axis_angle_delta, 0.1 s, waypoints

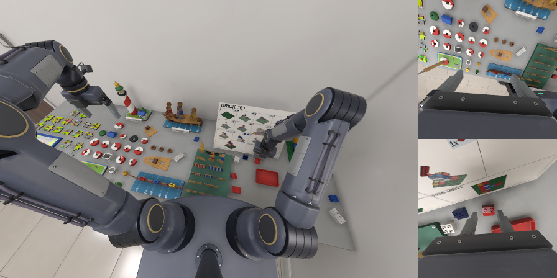R 443 -277 50, 0 0 -100, -34 -94 0, 46. L 415 455 397, 0 0 -100, 0 -100 0, 110. Base. Camera 44 5 806, 56 3 -83, 6 -100 0

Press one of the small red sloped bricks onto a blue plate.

right position: -0.2 -0.1 -0.8; rotation: 0.85 -0.47 0.24 0.2
left position: 0.1 0.0 0.0
base: 0.0 0.0 0.0
